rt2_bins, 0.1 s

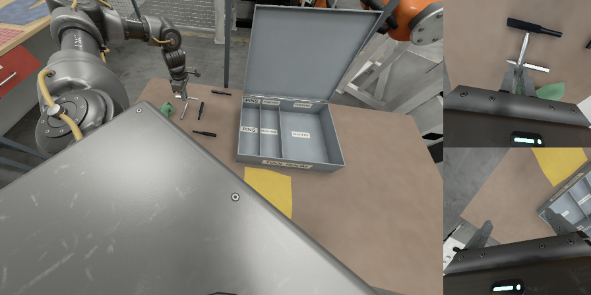R 408 -276 1212, 0 0 -100, 0 100 0, 110. L 413 582 893, 0 1 -100, -84 -54 0, 15. Base. Head 42 62. Camera 98 44 1456, 35 32 -88, 67 -74 0

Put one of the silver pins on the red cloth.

0 128 128 128 128 128 128 0 122 113 130 128 128 128 233 128 128 128 128 128
